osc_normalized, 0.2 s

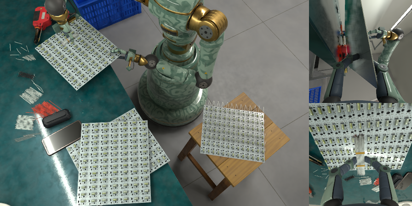R 415 -274 881, 0 0 -100, 17 98 0, 8, tips 0 -9 96, 0 9 96. L 329 -142 800, 49 -83 29, -15 25 96, 0, tips 0 3 95, 0 -5 95. Camera 777 395 1738, -35 -24 -91, -58 81 0

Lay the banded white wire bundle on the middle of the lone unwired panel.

[0.000, 0.000, 0.000, 0.000, 0.000, 0.000, 1.00, 0.000, 0.000, 0.000, 0.000, 0.000, 0.000, -0.022, -0.052, -0.009, 0.000, 0.000, 0.000, 1.00, 0.000, 0.000, 0.000, 0.000, 0.000, 0.000]
